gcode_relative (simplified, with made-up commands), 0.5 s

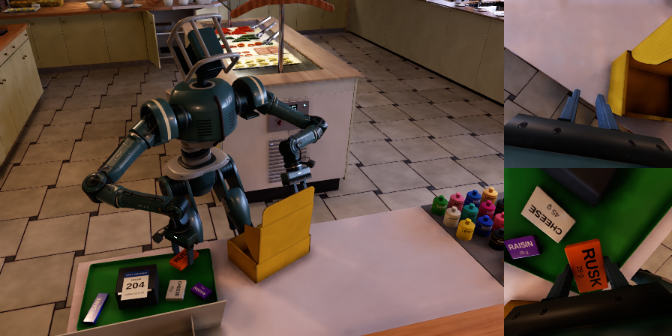R 394 -338 816, -1 0 -100, -96 -29 1, 54. L 465 147 880, 50 -8 -86, -4 -100 7, 30. Base. Camera 1406 -795 1790, -69 52 -50, 61 79 -2

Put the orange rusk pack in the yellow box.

T1 G91 G1 X16.3 Y23.6 Z43.7 A0.1 B0.3 C16.1 S51.1
